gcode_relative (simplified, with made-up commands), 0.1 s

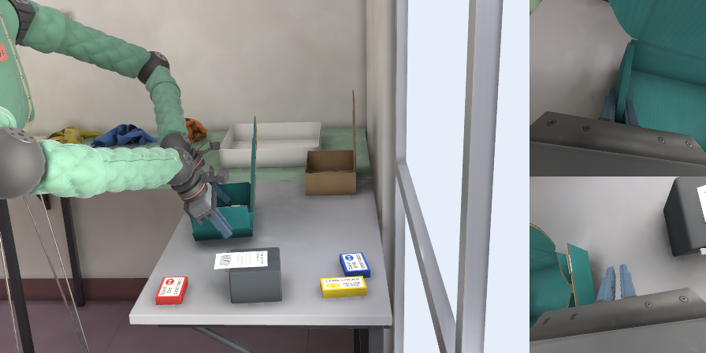R 698 -188 77, 49 16 -85, 7 -99 -15, 10. L 669 160 31, 63 4 -77, 6 -100 0, 9. Base. Camera 862 -1735 736, -4 95 -32, 100 2 -5

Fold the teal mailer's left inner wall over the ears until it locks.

T1 G91 G1 X-1.1 Y0.0 Z0.9
T2 G91 G1 X-1.0 Y-0.1 Z0.7 A0.0 B0.0 C0.0 S8.2
